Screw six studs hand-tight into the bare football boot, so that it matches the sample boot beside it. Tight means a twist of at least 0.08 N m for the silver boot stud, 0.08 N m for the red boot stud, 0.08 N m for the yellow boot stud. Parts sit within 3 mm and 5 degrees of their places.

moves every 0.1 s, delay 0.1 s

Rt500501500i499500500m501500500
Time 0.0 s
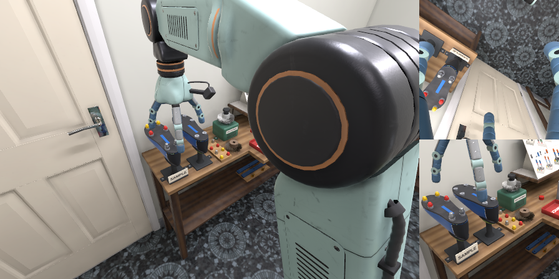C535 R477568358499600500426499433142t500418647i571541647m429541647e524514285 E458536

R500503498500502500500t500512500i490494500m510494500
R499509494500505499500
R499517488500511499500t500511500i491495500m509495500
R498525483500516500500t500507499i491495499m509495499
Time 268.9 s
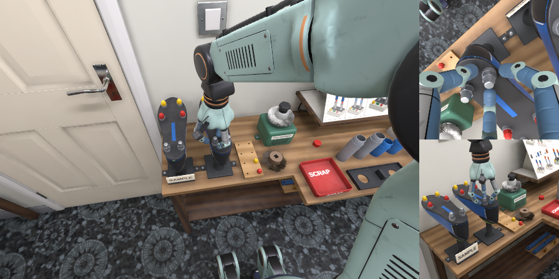C551 R503611338500600500448500586033t500475647i521511646m479513646e541511270 E491552

hold
R500498500
R500493500
R500486500
R501476499500498500500
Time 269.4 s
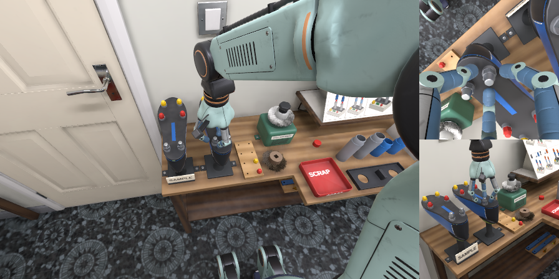C551 R503609338500600500448500586033t500475647i521512646m479512646e542511270 E491552

R503467498500494500500
R507465494500481500500
R510469489500468500500
R511475488500464500500
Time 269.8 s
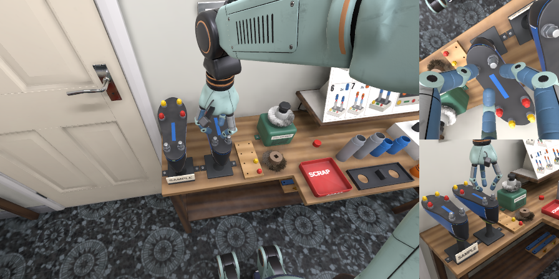C551 R505596337500600500432500573033t500475647i521512646m479512646e545509264 E491552

R511482489499467499500
R508489492499476499500
R505494495499485500500
R502497498500493500500
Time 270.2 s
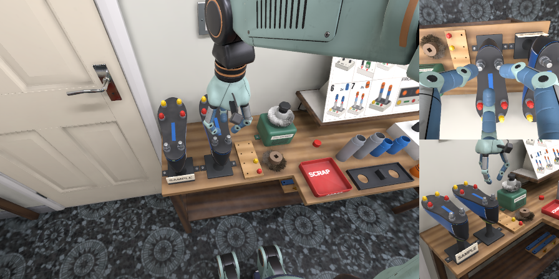C551 R509588333500600500408500538033t500475647i521512646m479512646e548507258 E491552

hold
hold
hold
hold
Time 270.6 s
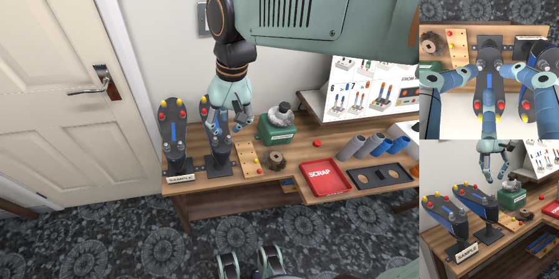C551 R509588332500600500406500535033t500475647i521512646m479512646e549506257 E491552

hold
hold
hold
hold
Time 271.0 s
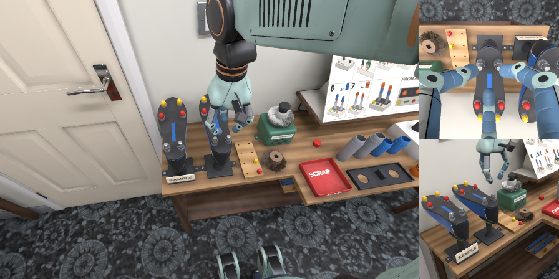C551 R509588332500600500406500535033t500475647i521512646m479512646e549506257 E491552

hold
hold
hold
hold
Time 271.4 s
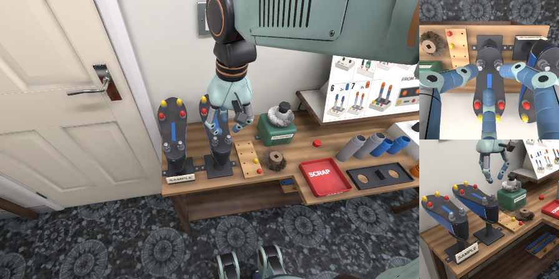C551 R509588332500600500406500535033t500475647i521512646m479512646e549506257 E491552

done
